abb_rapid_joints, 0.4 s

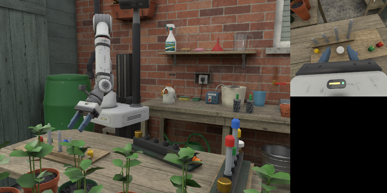R joints -48 30 123 -112 32 -33, 512 342 100, 74 9 -67, 11 -99 0, 54. Torso joints 529. Camera 1053 1165 373, -76 -63 -15, -64 77 1
MoveAbsJ [-48.3,30.4,123.4,-112.0,32.1,-33.4], vmax, fine, tool0;
g_MoveTo 53.6;
Set_torso [529.3];

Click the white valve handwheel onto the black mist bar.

MoveAbsJ [-46.9,34.0,123.9,-120.4,34.2,-26.2], vmax, fine, tool0;
